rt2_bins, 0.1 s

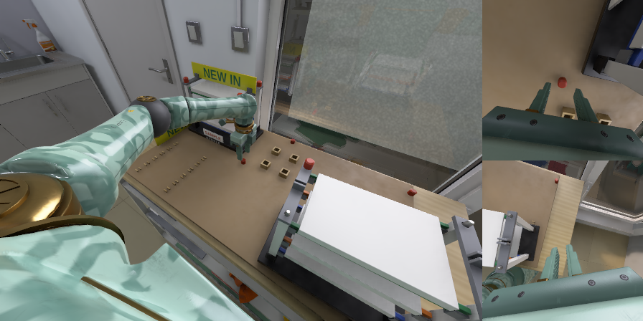R 402 -351 351, 42 0 -91, 43 -88 19, 15. L 569 340 67, 0 0 -100, 100 1 0, 45. Base. Head 34 45. Camera 121 46 562, 58 40 -71, 57 -82 0

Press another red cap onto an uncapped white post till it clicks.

0 128 128 128 128 128 128 219 128 128 128 128 128 128 152 128 128 128 128 128
